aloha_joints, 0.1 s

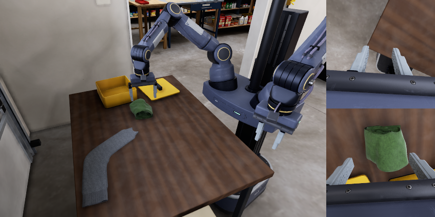R joints 25 43 37 85 -49 69 -43, 533 -251 102, 0 -1 -100, 94 -35 0, 106. L joints -4 13 -15 102 -18 63 7, 417 320 183, 0 0 -100, 17 -99 0, 44. Torso joints 448. Base. Camera 950 507 631, -47 -67 -57, -81 58 -1
[-0.076, 0.234, -0.269, 1.777, -0.317, 1.092, 0.123, 0.40, 0.442, 0.752, 0.646, 1.478, -0.852, 1.207, -0.749, 0.96, 0.448, 0.000, 0.000, 0.000]

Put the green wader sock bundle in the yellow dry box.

[-0.076, 0.233, -0.269, 1.778, -0.317, 1.091, 0.123, 0.40, 0.440, 0.754, 0.647, 1.473, -0.849, 1.212, -0.751, 1.00, 0.448, 0.000, 0.000, 0.000]
